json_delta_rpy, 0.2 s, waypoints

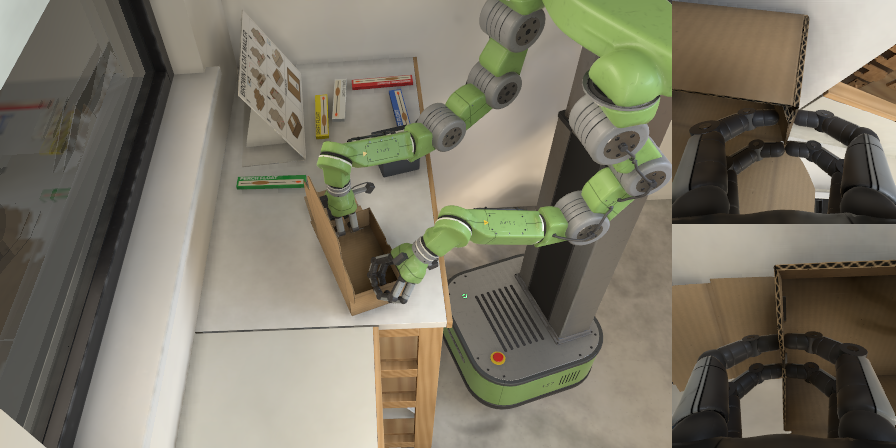R 558 -89 29, 1 0 -100, -4 100 0, 0, tips 18 -8 129, 18 6 129, -18 7 129, -18 -8 129. L 547 151 65, 71 -7 -70, -3 99 -13, 12, tips 18 15 129, 18 -13 128, -18 -6 125, -18 9 127. Base. Camera 787 946 1302, -13 -63 -76, -95 29 -8

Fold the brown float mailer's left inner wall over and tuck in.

{"right": {"position": {"x": -2.0, "y": 0.1, "z": -9.0}, "rotation": {"roll": -0.1, "pitch": 0.6, "yaw": 0.2}, "thumb": {"thumb_x": 1.1, "thumb_y": 13.2, "thumb_z": -10.1}, "index": {"index_x": 0.0, "index_y": -21.8, "index_z": -17.0}, "middle": {"middle_x": 0.0, "middle_y": -22.0, "middle_z": -16.7}, "ring": {"ring_x": 0.0, "ring_y": 23.2, "ring_z": -17.0}}, "left": {"position": {"x": 1.6, "y": 0.5, "z": 1.2}, "rotation": {"roll": 1.6, "pitch": -3.0, "yaw": 0.7}, "grip": 0.00, "thumb": {"thumb_x": 0.0, "thumb_y": -9.4, "thumb_z": -4.0}, "index": {"index_x": 0.0, "index_y": 11.0, "index_z": -4.9}, "middle": {"middle_x": 0.0, "middle_y": 5.0, "middle_z": -1.7}, "ring": {"ring_x": 0.0, "ring_y": -7.9, "ring_z": -3.2}}, "base": {"forward": -0.2, "left": 0.0, "turn_left": 0.0}}
